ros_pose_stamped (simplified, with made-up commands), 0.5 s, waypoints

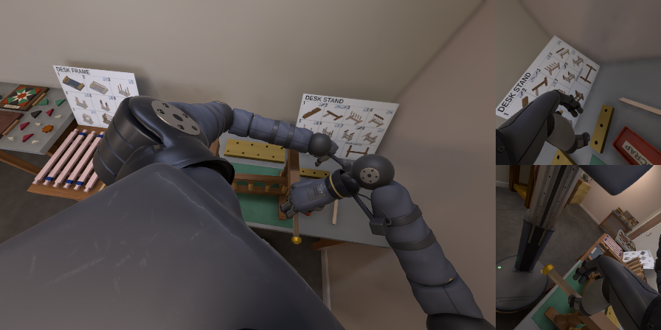R 282 75 282, -4 0 -100, -88 48 4, 29, tips 15 25 124, 24 69 125, 7 69 125, -10 41 66, -21 39 59. L 552 175 164, 2 0 -100, -100 -9 -2, 38, tips 15 -20 124, 23 -73 125, 7 -74 125, -10 -40 66, -22 -39 59. Base. Head 54 61. Camera 89 54 801, 28 39 -88, 81 -59 0
right_pose: {position: {x: 0.2820, y: 0.0751, z: 0.2821}, orientation: {x: 0.512, y: -0.859, z: -0.011, w: 0.015}}
right_gripper: {position: 0.0287}
right_thumb: {thumb_x: 0.0150, thumb_y: 0.0248, thumb_z: 0.1242}
right_index: {index_x: 0.0237, index_y: 0.0685, index_z: 0.1251}
right_middle: {middle_x: 0.0069, middle_y: 0.0685, middle_z: 0.1249}
right_ring: {ring_x: -0.0100, ring_y: 0.0406, ring_z: 0.0658}
right_little: {little_x: -0.0212, little_y: 0.0391, little_z: 0.0595}
left_pose: {position: {x: 0.5523, y: 0.1747, z: 0.1644}, orientation: {x: -0.738, y: 0.675, z: -0.007, w: 0.006}}
left_gripper: {position: 0.0384}
left_thumb: {thumb_x: 0.0153, thumb_y: -0.0199, thumb_z: 0.1242}
left_index: {index_x: 0.0234, index_y: -0.0732, index_z: 0.1252}
left_middle: {middle_x: 0.0065, middle_y: -0.0735, middle_z: 0.1252}
left_ring: {ring_x: -0.0095, ring_y: -0.0400, ring_z: 0.0657}
left_little: {little_x: -0.0217, little_y: -0.0391, little_z: 0.0593}
base: {forward: 0.0000, left: 0.0000, turn_left: 0.000}
head: {pan: 0.939, tilt: 1.068}

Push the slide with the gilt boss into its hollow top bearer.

right_pose: {position: {x: 0.2311, y: -0.0134, z: 0.2738}, orientation: {x: 0.512, y: -0.859, z: -0.012, w: 0.017}}
right_gripper: {position: 0.0291}
right_thumb: {thumb_x: 0.0149, thumb_y: 0.0249, thumb_z: 0.1242}
right_index: {index_x: 0.0237, index_y: 0.0678, index_z: 0.1250}
right_middle: {middle_x: 0.0069, middle_y: 0.0687, middle_z: 0.1249}
right_ring: {ring_x: -0.0101, ring_y: 0.0407, ring_z: 0.0660}
right_little: {little_x: -0.0210, little_y: 0.0388, little_z: 0.0595}
left_pose: {position: {x: 0.5520, y: 0.1739, z: 0.1648}, orientation: {x: -0.738, y: 0.675, z: -0.007, w: 0.007}}
left_gripper: {position: 0.0383}
left_thumb: {thumb_x: 0.0154, thumb_y: -0.0199, thumb_z: 0.1242}
left_index: {index_x: 0.0234, index_y: -0.0734, index_z: 0.1252}
left_middle: {middle_x: 0.0064, middle_y: -0.0729, middle_z: 0.1253}
left_ring: {ring_x: -0.0096, ring_y: -0.0400, ring_z: 0.0657}
left_little: {little_x: -0.0215, little_y: -0.0393, little_z: 0.0590}
